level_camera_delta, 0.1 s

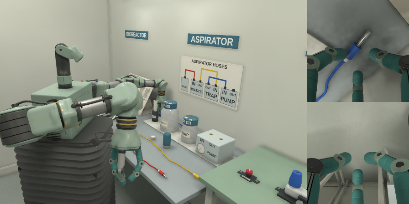R -77 427 568, -3 97 -26, 12 26 96, 25, tips 0 -20 147, 18 10 147, -18 10 147. L 80 654 1712, 4 100 4, -28 -3 96, 40, tips 0 28 147, 24 -14 147, -24 -14 147. Base. Camera 679, 1 31 95, 100 -2 0

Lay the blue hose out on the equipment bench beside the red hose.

R500500500500500500501t500500500i500500500m500500500 L502516501500499500501t500500500i500500500m500500500 B500500500
